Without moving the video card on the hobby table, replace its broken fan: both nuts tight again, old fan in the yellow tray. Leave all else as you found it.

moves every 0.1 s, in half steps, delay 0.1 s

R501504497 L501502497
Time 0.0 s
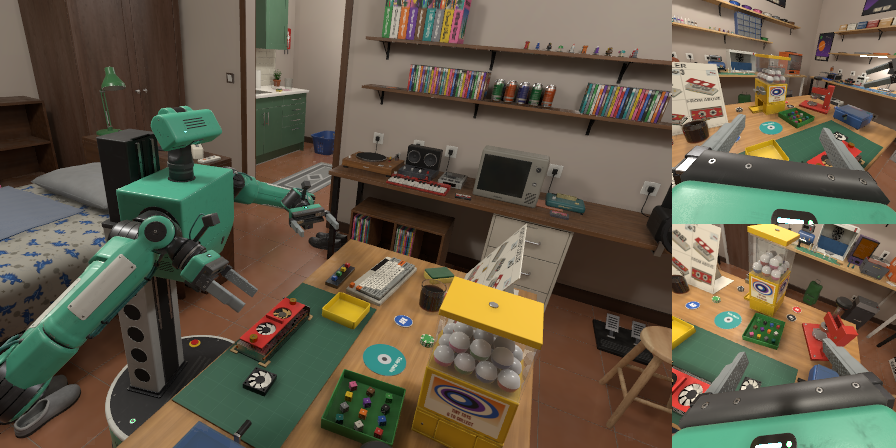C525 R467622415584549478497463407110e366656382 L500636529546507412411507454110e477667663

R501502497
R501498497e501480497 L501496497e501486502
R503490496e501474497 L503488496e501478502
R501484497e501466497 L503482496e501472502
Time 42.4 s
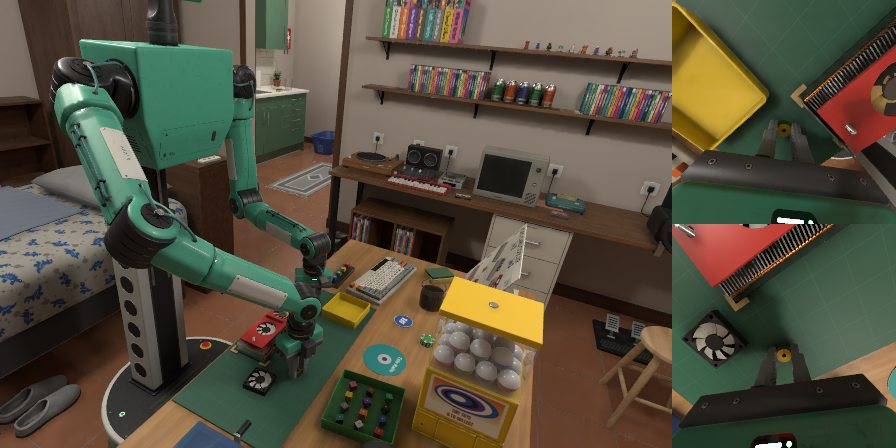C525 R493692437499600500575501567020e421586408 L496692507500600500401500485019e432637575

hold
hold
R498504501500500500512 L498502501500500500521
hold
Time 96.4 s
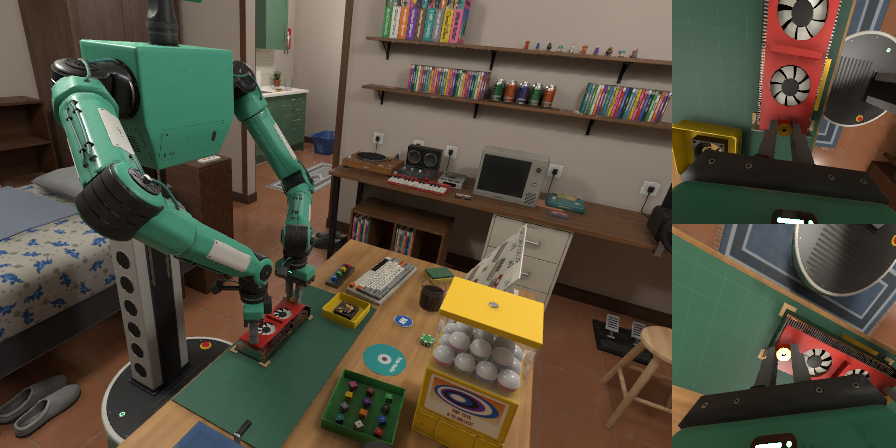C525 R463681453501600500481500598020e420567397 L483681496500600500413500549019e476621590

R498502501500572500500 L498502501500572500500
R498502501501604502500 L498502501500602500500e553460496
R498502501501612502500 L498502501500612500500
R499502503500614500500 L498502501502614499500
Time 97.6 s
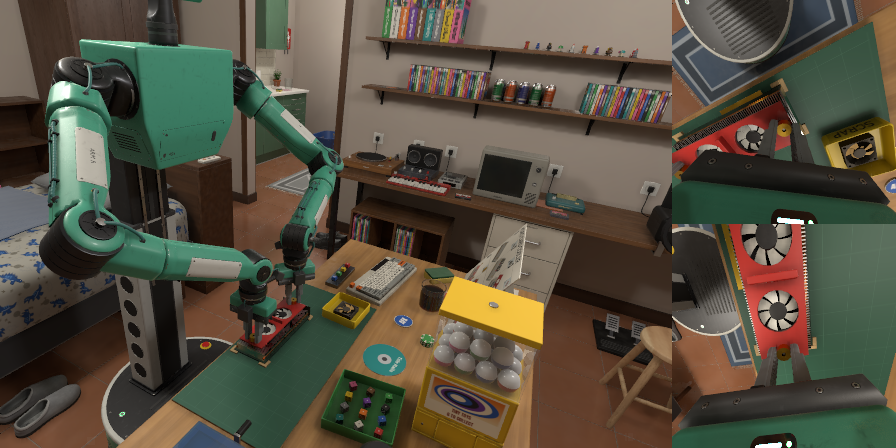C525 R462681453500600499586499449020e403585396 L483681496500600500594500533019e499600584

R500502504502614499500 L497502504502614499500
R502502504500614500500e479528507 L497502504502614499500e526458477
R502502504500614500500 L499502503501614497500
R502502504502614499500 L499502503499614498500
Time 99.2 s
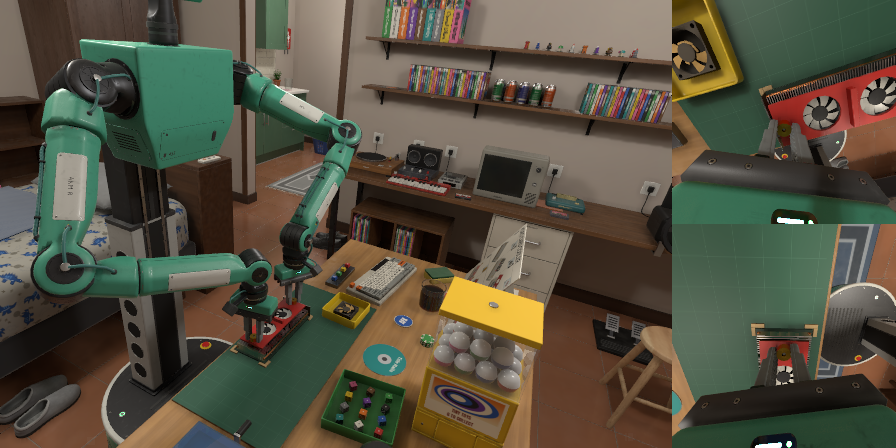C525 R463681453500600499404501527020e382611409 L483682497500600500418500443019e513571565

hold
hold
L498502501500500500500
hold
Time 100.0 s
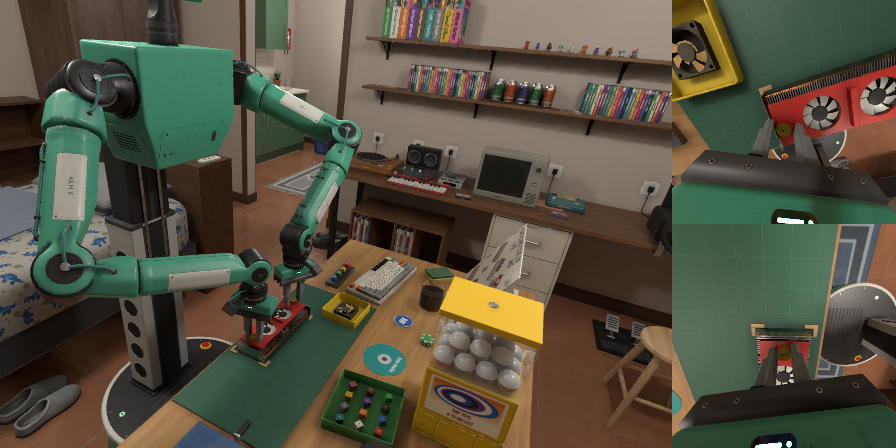C525 R463681453500600499404501526029e382611409 L482682497500600500418500443030e512571565

R500500500
R500500500500474500500 L500502500500474500500
R501500502500428500500 L500502500500428500500
R499502503500398500500 L499502503500396500500
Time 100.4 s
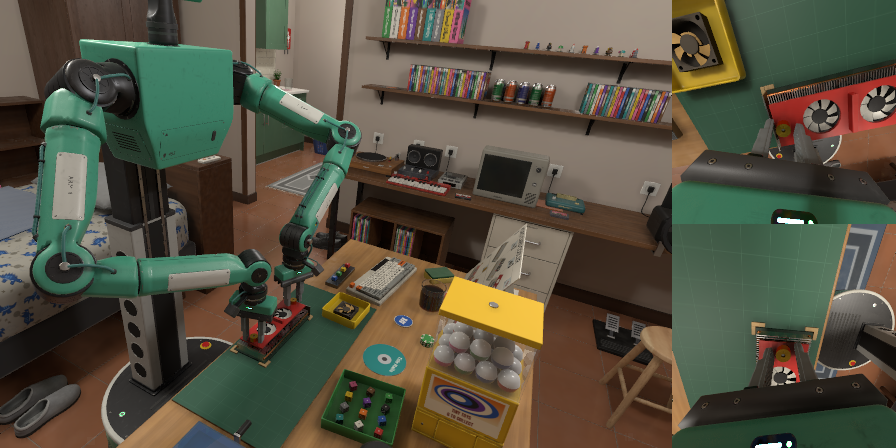C525 R462681453500600500401500512031e383610409 L482682497500600500427500432030e512572565

R499500503500388500500e531458469 L500502504500386500500e495528528
R499500503500386500500 L499500503499386498500
R498500501500386500500 L498500501499386498500
R497502499500386500500 L498502501498386501500
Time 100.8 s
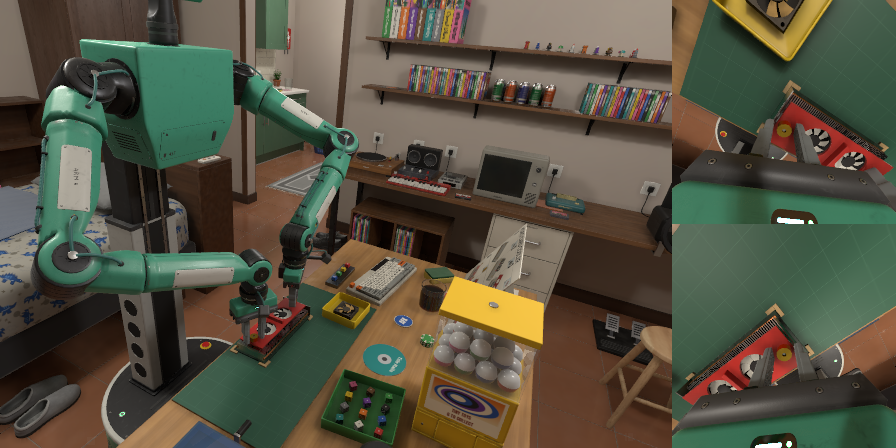C525 R463681453500600499425500434031e388603403 L483682497501600500503500400030e511579571

R498500501502386499500 L498502501498386501500e488532525
R499500503502386499500e531460481 L499502503500386500500
R499500503500386500500 L498502501500388500500
R500502500499388498500 L500502500500388500500
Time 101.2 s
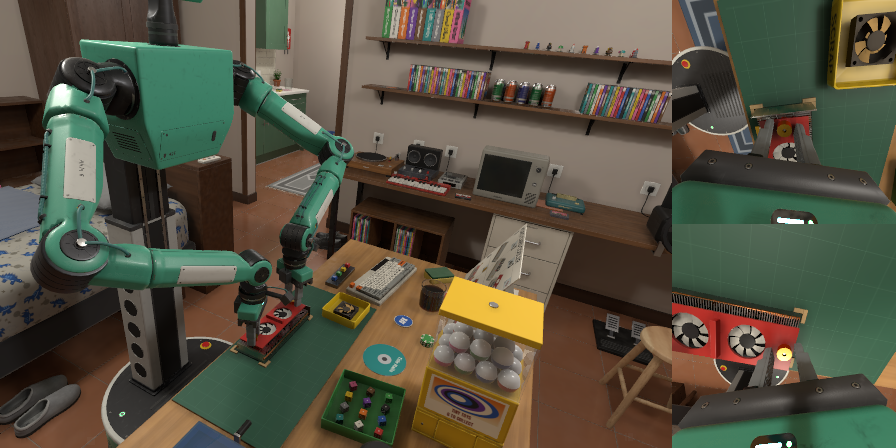C525 R463681453501600500502500400031e394595399 L483681497500600500578500437030e507587577

R498502501499386498500 L499502503500386500500
R498500501500386500500 L499502503499386498500e480534522
R499500503500388500500e535460490 L498502501499388498500
R499500503500386500500 L500502500498386501500
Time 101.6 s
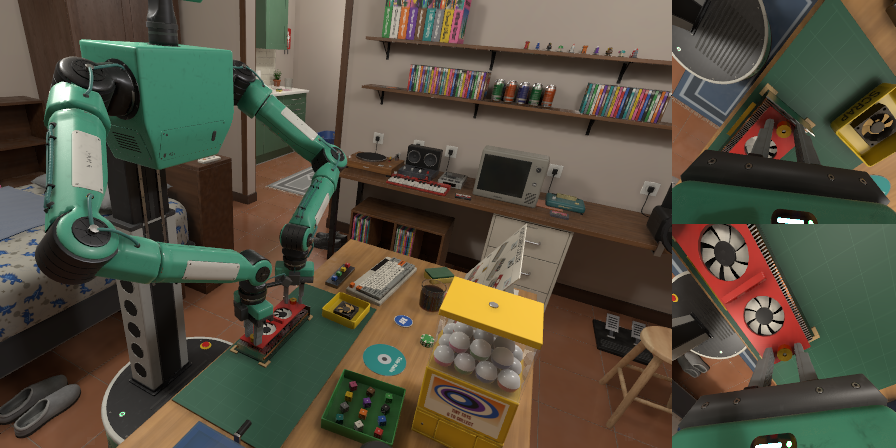C525 R462681453501600500577499436031e400588396 L483682497500600500598499518030e502596582

R498500501500386500500 L500502500498386501500
R498502501500386500500 L499502503500386500500e472534515
R498502501500386500500 L498500501500386500500
R500500500500388500500 L498500501499388498500
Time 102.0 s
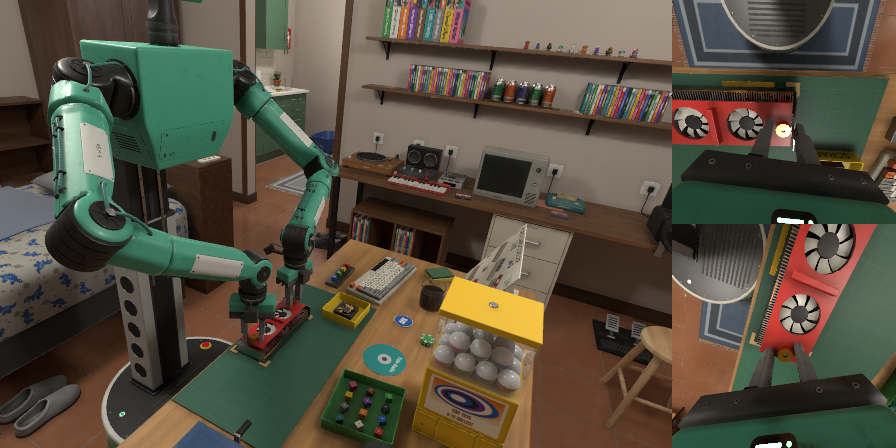C525 R462681453501600500599499517031e407581395 L483681497500600500550500586030e496604586

R498500501500386500500 L498502501499386498500e463536511
R498500501500386500500 L498502501497386499500
R498502501500386500500e541458508 L498502501498388501500
R499502503499386498500 L498502501500386500500
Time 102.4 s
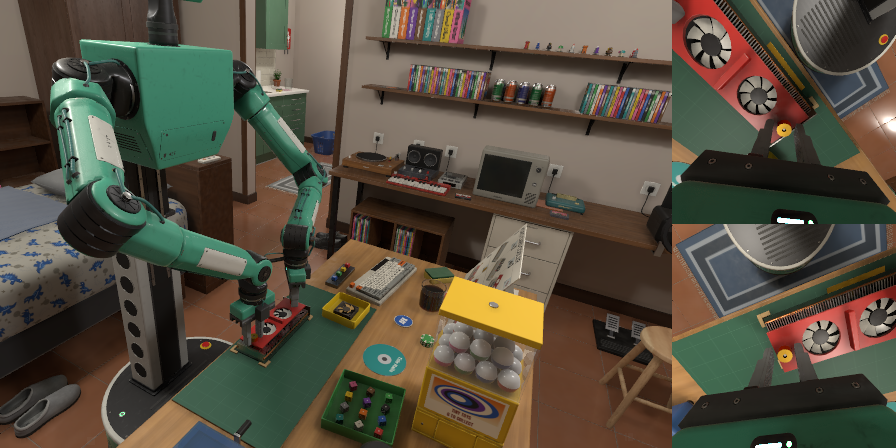C525 R462681453500600501551499586031e413574395 L483681496500600500467500594030e487613589

R500500500499388498500 L501502502500386500500e456534499
R498500501498412501500 L498502501499412498500
R498500501498458501500 L498502501499458498500
R498502501500490500500
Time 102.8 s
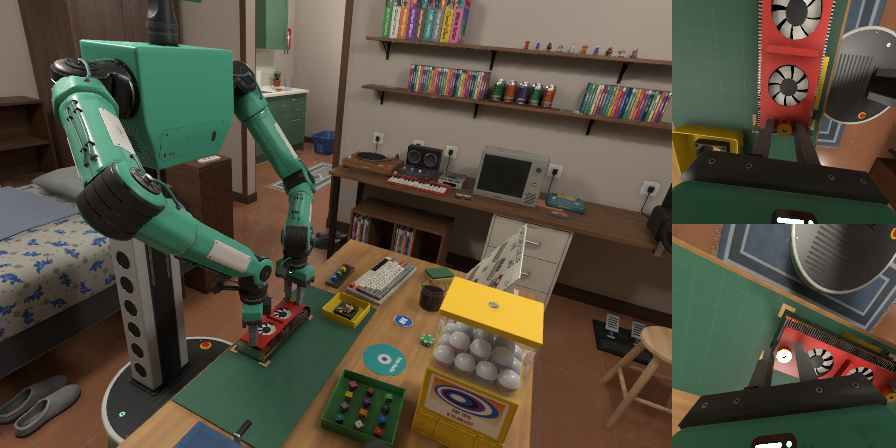C525 R463681453501600500483500599031e420566397 L483681496500600500413500550030e477621590

hold
hold
hold
R499500503
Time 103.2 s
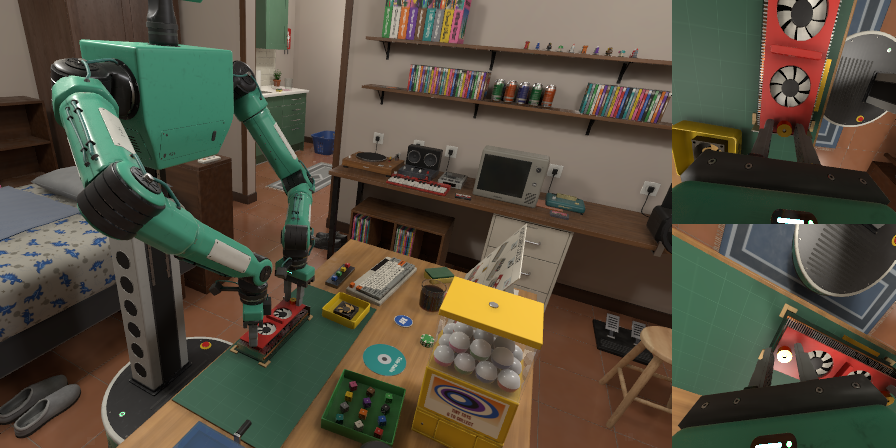C525 R463681453501600500482500598031e421566397 L483681496500600500413500549030e476621590

hold
R499500503
hold
hold
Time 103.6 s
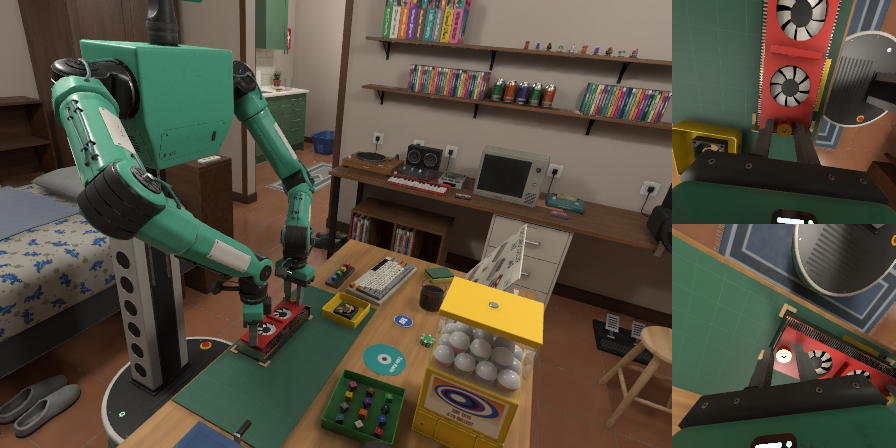C525 R463681453501600500482500598031e421566397 L483681496500600500413500549030e476621590

R501502502500500500470 L499500503500500500470
R502502504500508500500 L499500503500508500500
R500500504500548500500 L498500501500548500500
R500500504500590500500 L498500501502590499500e548464496
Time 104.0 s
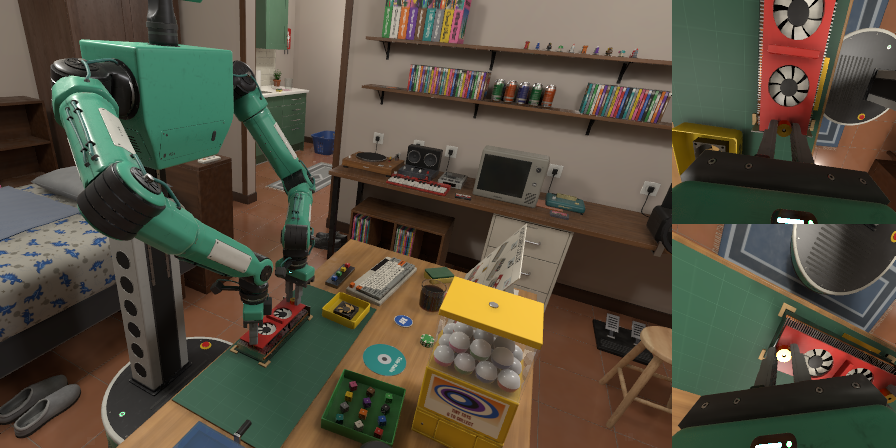C525 R463681453501600500489500599020e421566397 L483681496500600500417500555020e477621590

R500500504500610500500 L498500501502608499500
R500500504500612500500 L498500501500612500500
R500500504500614500500 L498500501500614500500e552456490
R500500504500616500500 L498500501500614500500
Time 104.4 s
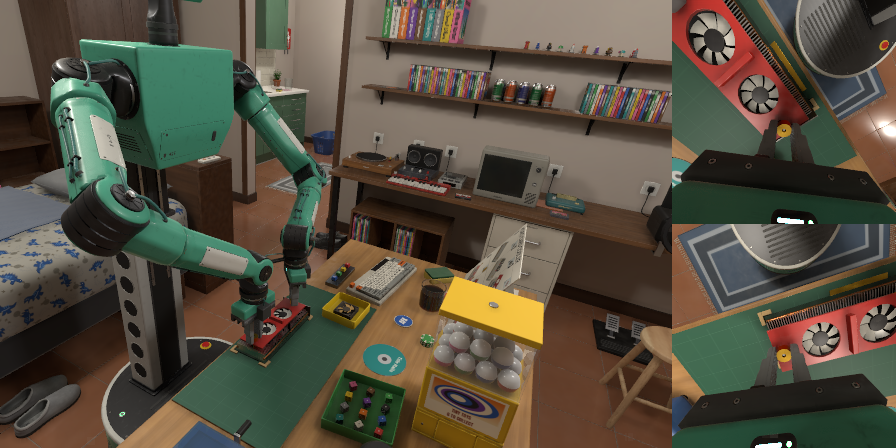C525 R463681453500600500564500577020e414573396 L483681496500600500483500599020e486613589

R500500504502616499500e473526496 L498502501500614500500
R499500503502614499500 L498502501502614499500
R500502504502614499500 L499502503502612499500e538456482
R499502503502616499500 L499502503502612499500
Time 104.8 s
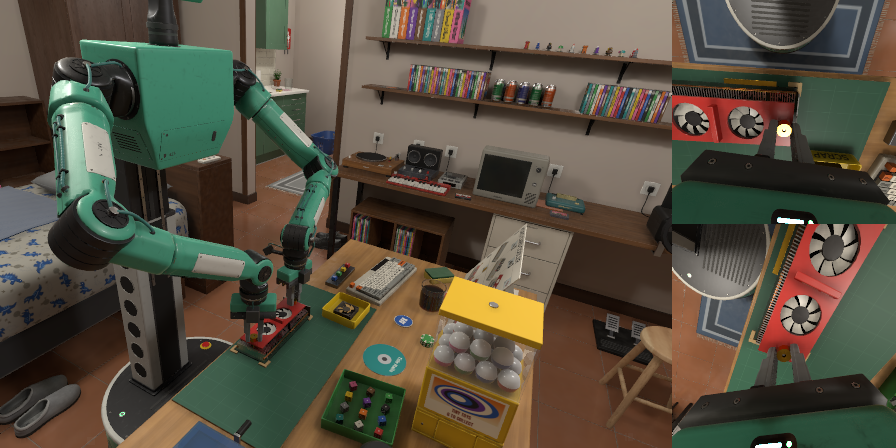C525 R463681453500600500600500501020e408580395 L483682496500600500564500577020e495605586

R500502504502614499500 L499502503502612499500
R499502503500614500500 L499502503502614499500e531456478
R499502503500614500500 L499502503501614497500
R497502504502614499500 L499502503501614497500
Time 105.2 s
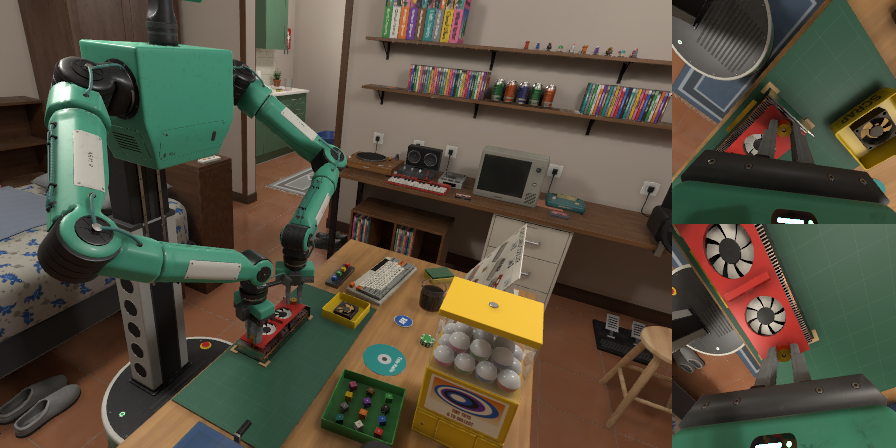C525 R463681453501600500566499425020e401588397 L483682496500600500600500502020e502596582

R497502504502614499500e477528508 L499502503501612497500e526456477
R498502505500614500500 L499502503502612499500
R498502505501612502500 L499502503502612499500
R498502505503612501500 L499502503499614498500e521456475
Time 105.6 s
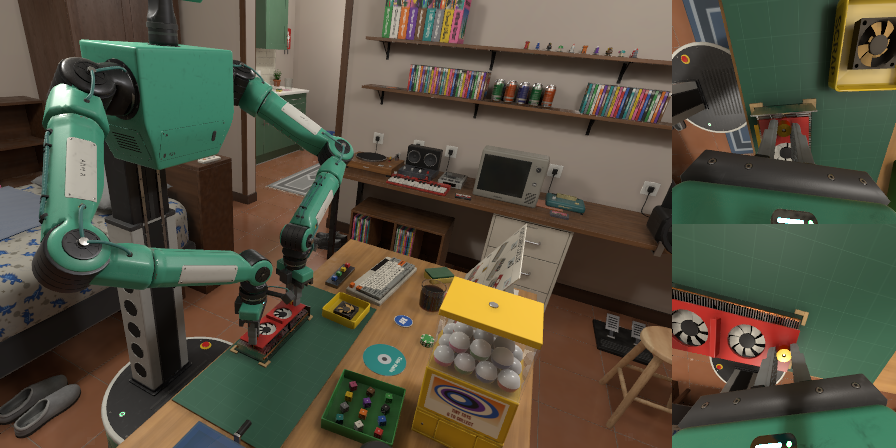C525 R463681453501600499486500401020e395595399 L483682497500600500567500425020e507588577

R498502505502614499500 L499502503499614498500
R498502505500616500500 L499502503499614498500
R498502505502614499500 L499502503499612498500
R498502505502612499500e479530520 L501502502499612498500
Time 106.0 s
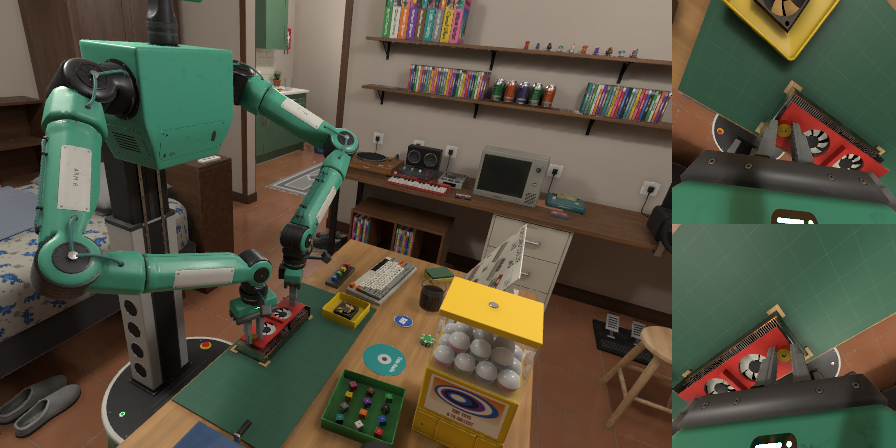C525 R463681453501600499416500446020e389603403 L483682497500600500487500401019e511579572

R498502505503614501500 L500502500499614498500
R498502505503606501500 L500502500499606498500e510458467
R498502505500566500500 L500502500499566498500
hold
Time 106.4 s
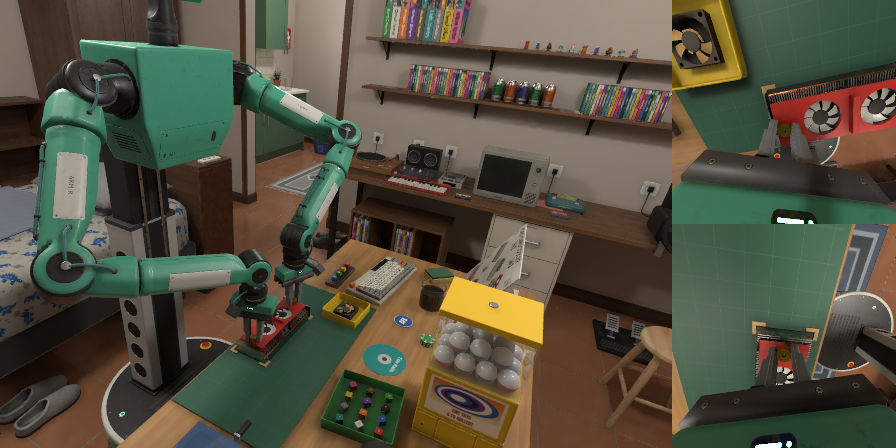C525 R463681453501600499402501522020e383610408 L483682497500600500420500440019e512572566

hold
R498502505502500499500
hold
hold
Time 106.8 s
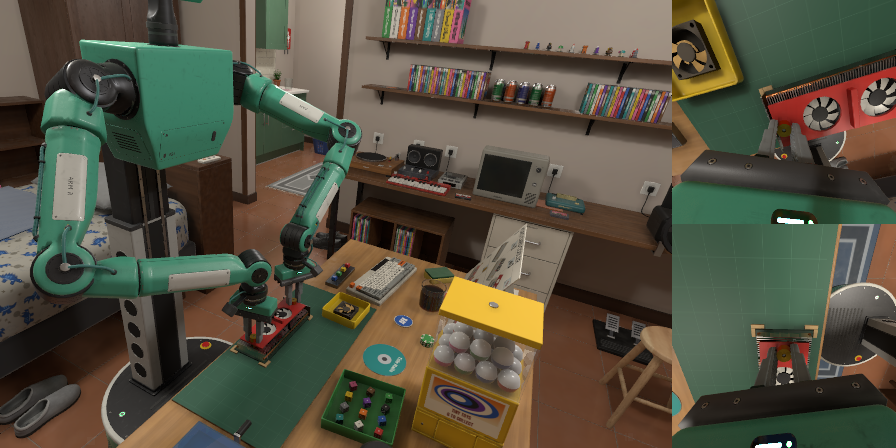C525 R463681453501600500404501527020e382611409 L483682497500600500418500443019e513571565

R498502505500498500510 L500502500500500500510
hold
L498502501
hold
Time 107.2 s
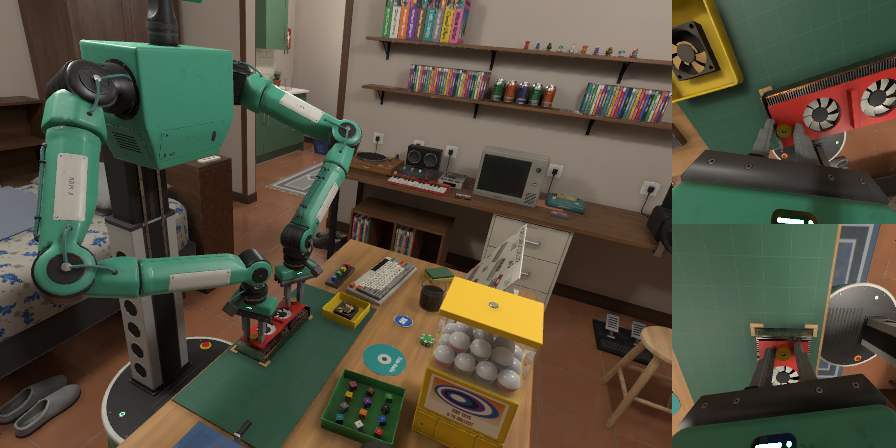C525 R463681453500600499404501526030e383611409 L483682497500600500418500443029e513571565

R498500501500492500500 L498500501499492498500
R498500501500452500500 L499500503499452498500
R499502503500410500500 L499502503500410500500
R501502502500390500500 L499502503500390500500
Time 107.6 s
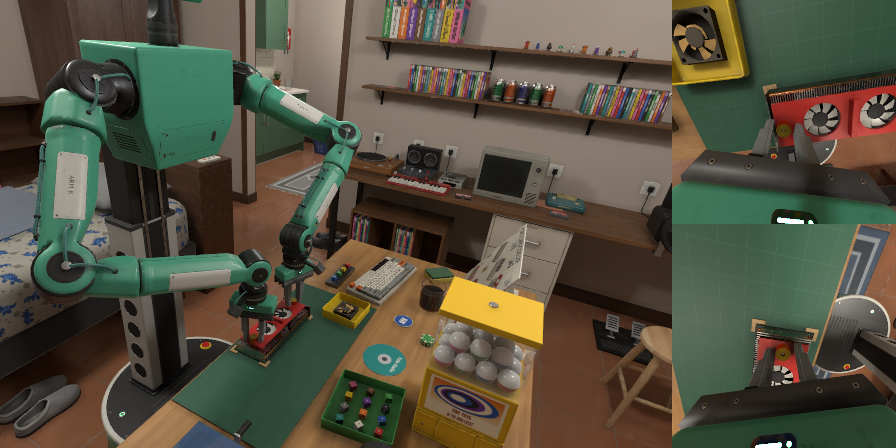C525 R463681453500600500400500502030e383609408 L483682497501600500434500424029e512572566

R501500502500388500500 L499502503500388500500e492530527
R500500500499388498500 L498502501498388501500
R498500501499386498500e531458474 L500502500498384501500
R498502501500386500500 L498502501500386500500
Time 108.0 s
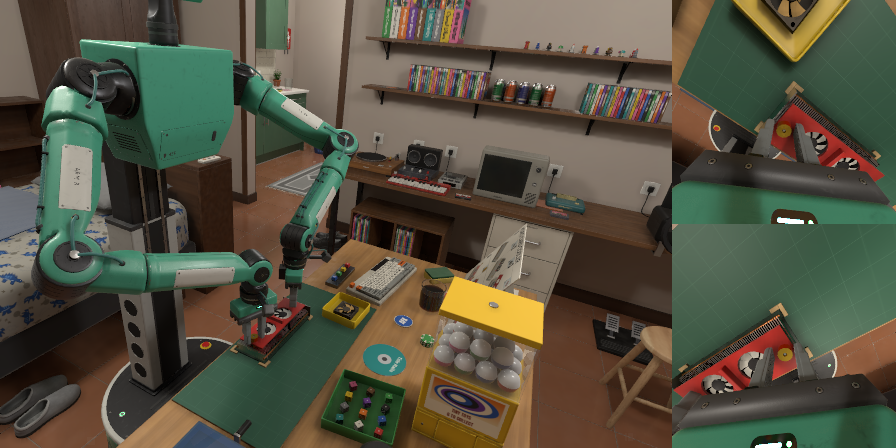C525 R463681453501600499433500426030e389602403 L483682497500600500513500401029e510580572

R498500501500386500500 L499502503500386500500e487530523
R498500501500386500500 L499502503500386500500
R498502501500386500500 L498500501500386500500
R499502503500386500500 L498502501500386500500
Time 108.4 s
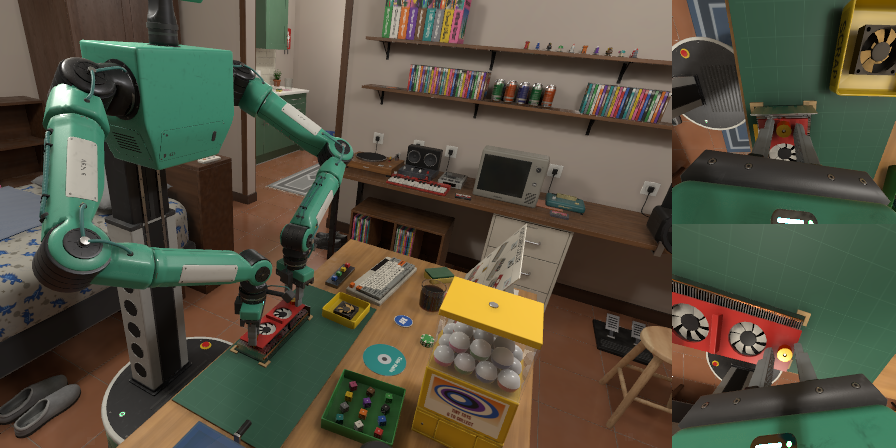C525 R463681453501600500513499401030e395594398 L483682497500600500584500446029e507588578

R499500503500388500500 L499502503499388498500e481530519
R501500502500388500500 L499502503499388498500
R500502500500386500500e534458491 L498502501498386501500
R498502501500386500500 L498502501498386501500
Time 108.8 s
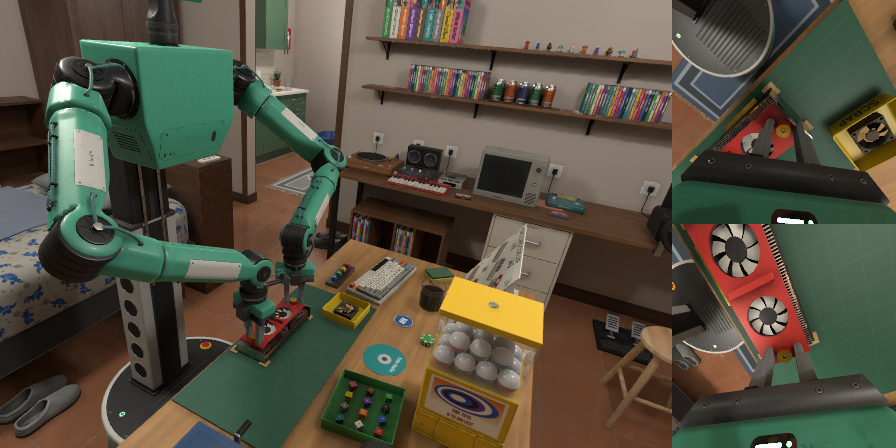C525 R463681454501600500583499445030e401587397 L483682497500600500596500529029e502596583

R498500501500386500500 L498502501500386500500
R498502501500386500500 L498502501500388500500e473534513
R498502501500388500500 L498502501499388498500
R498500501500388500500 L498500501499386498500
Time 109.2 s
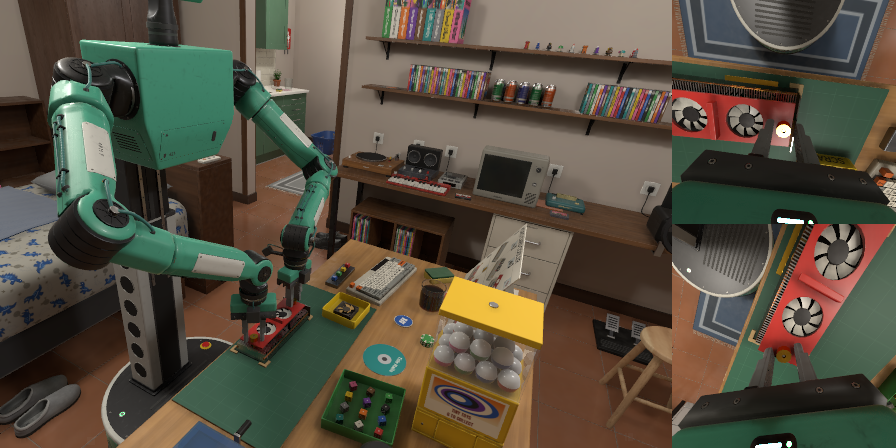C525 R463681454501600500596499528030e408580395 L483682497500600500541500591029e495605586

R500500500500386500500e536458503 L498502501498386501500e462534509
R500500500500386500500 L498502501498386501500
R499502503500388500500 L500502500500388500500
R498502501499386498500 L498502501499388498500e458536502
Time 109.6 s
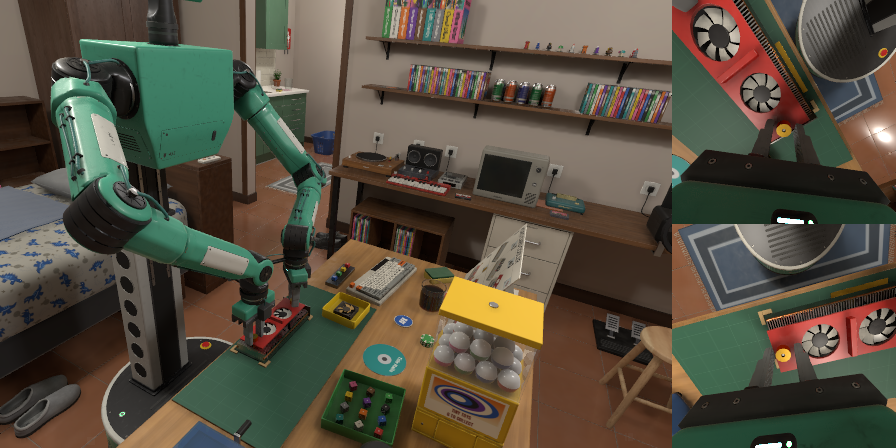C525 R463681453500600500542499591030e415572396 L483682496499600500457500590029e486614589

R498500501499394498500 L498502501499394498500
R498502501498436501500 L498502501500436500500
R499500503498476501500 L499502503500478500500
hold
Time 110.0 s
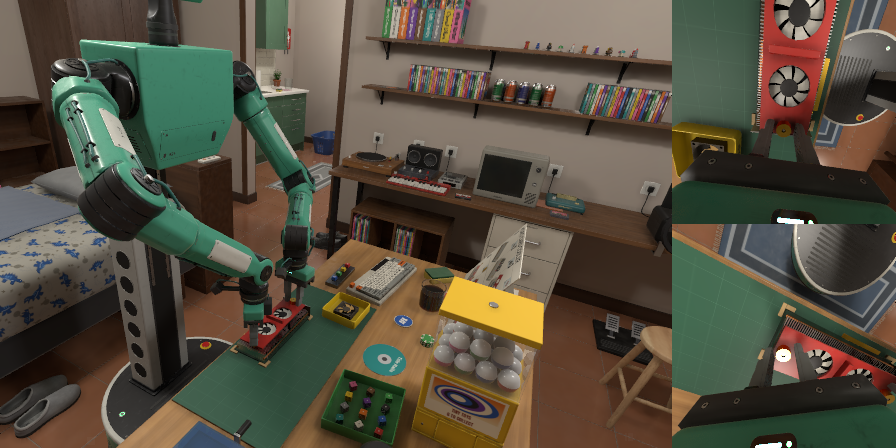C525 R463681453501600500482500598030e421567398 L483682497500600500413500549029e477621590

hold
R498502501
hold
hold
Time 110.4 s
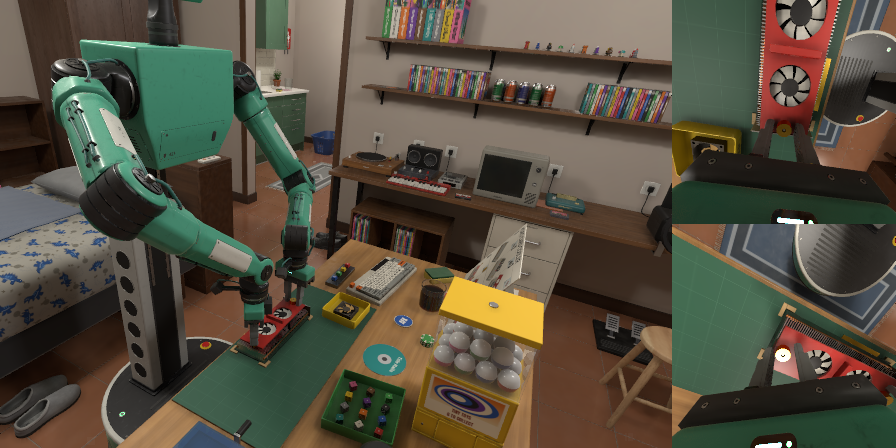C525 R463681454500600500481500598030e421567398 L483682497500600500413500549029e477621590

hold
R500500500500500500470 L498500501500500500470
hold
hold
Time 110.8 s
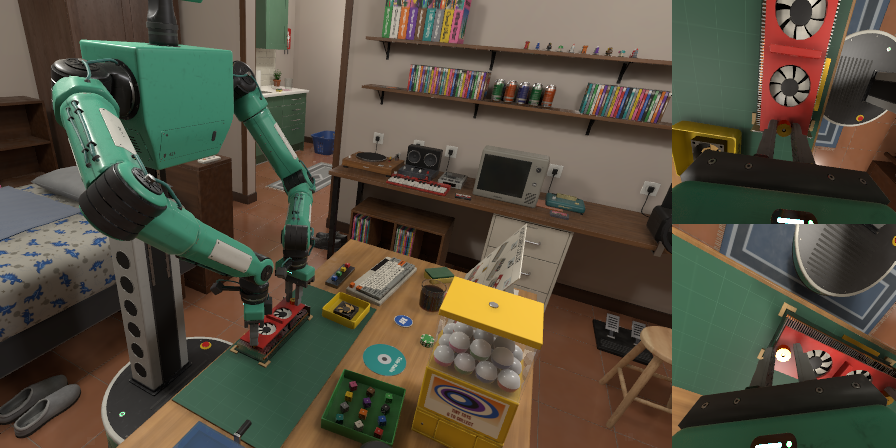C525 R463681453500600500482500598021e421567398 L483682497500600500413500550020e477621590

R498500501
R498500501500526500500 L498500501500524500500
R498502501500572500500e482512492 L498500501500570500500e539472497
R498502501500602500500 L498500501500602500500
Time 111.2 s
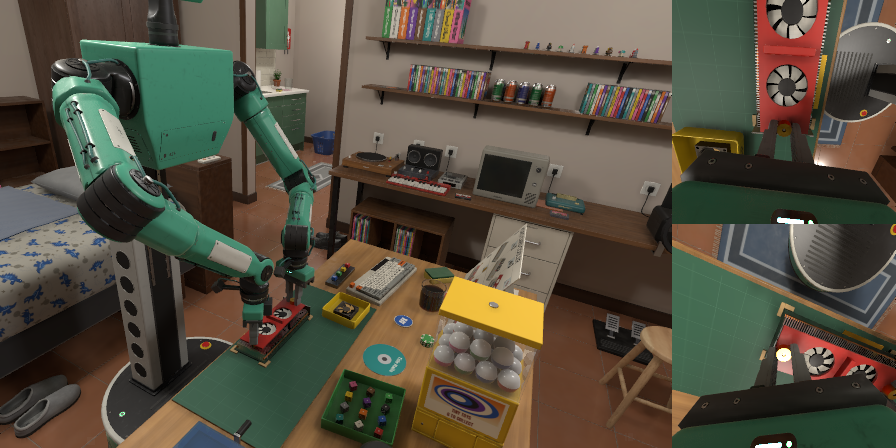C525 R463681453500600500497500600020e420567397 L483682497500600500421500562020e478620590

R498502501502612499500 L498500501500612500500e553456492
R498502501502614499500 L498500501501614497500
R499502503502614499500 L498500501501614497500
R499502503502612499500 L498500501500614500500e545456487
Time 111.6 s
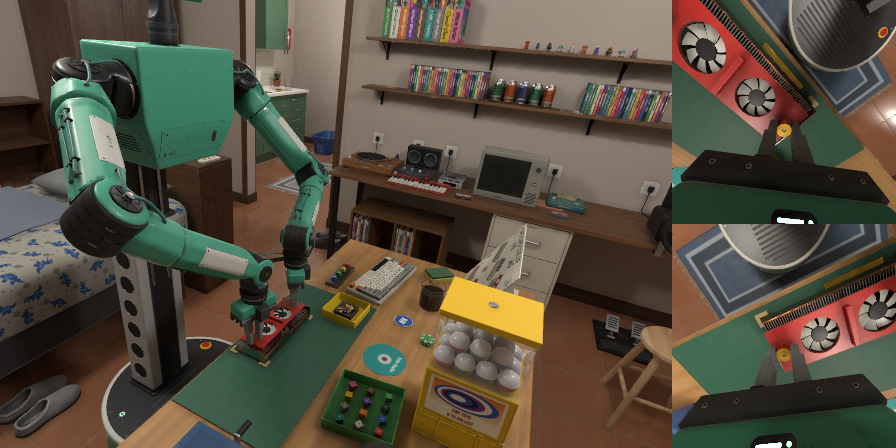C525 R463681453500600500573500569020e413574396 L483682496500600500494500600020e488612589

R499502503502614499500 L498500501500614500500
R499502503502612499500e474526498 L498500501502612499500
R499502503502612499500 L497500504502612499500
R499502503502612499500 L497502504502612499500e535456481
